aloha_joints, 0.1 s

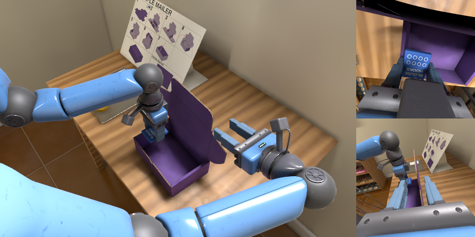R joints 22 19 77 76 -108 91, 534 -174 275, 7 96 -26, 100 -8 -1, 40. L joints -24 11 88 0 -99 20, 466 45 109, 0 1 -100, -6 -100 -1, 54. Torso joints 768. Base. Camera 203 -388 774, 41 49 -77, 76 -64 0
[-0.418, 0.185, 1.533, -0.004, -1.725, 0.354, 0.57, 0.377, 0.325, 1.340, 1.327, -1.885, 1.595, 0.43, 0.768, 0.000, 0.000, 0.000]

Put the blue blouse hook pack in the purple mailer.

[-0.542, 0.261, 1.426, -0.001, -1.685, 0.470, 0.55, 0.378, 0.325, 1.339, 1.328, -1.885, 1.595, 0.43, 0.768, 0.000, 0.000, 0.000]
